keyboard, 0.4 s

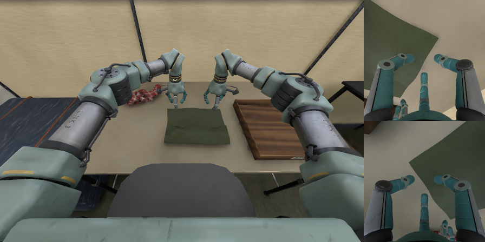R 180 471 520, 0 100 0, -88 0 -48, 48, tips 0 -32 146, 27 16 147, -28 16 146. L -31 471 527, 0 100 0, -85 0 52, 48, tips 0 32 147, 28 -16 147, -27 -16 146. Base. Head 0 50. Camera 528, 0 77 64, 100 0 0

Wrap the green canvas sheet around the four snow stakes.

R> f6 w1 L> f6 x1
